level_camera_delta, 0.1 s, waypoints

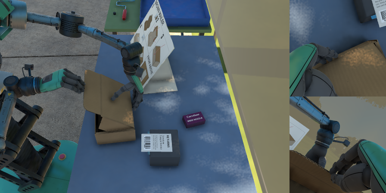R -236 651 616, 76 64 12, 63 -77 9, 0, tips 14 42 124, 22 51 126, 5 50 123, -12 51 122, -27 53 109. L -84 758 623, -60 71 -36, -73 -68 -11, 95, tips 15 5 124, 21 -104 125, 4 -105 125, -13 -106 121, -28 -103 103. Base. Camera 876, 0 76 65, 100 0 0

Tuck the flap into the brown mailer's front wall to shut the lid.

R497517498503500483501t501503499i500499500m500501501r500501500l500501500 L499503499500500500499t499500500i500500500m500501500r500501500l500500500 B500500500
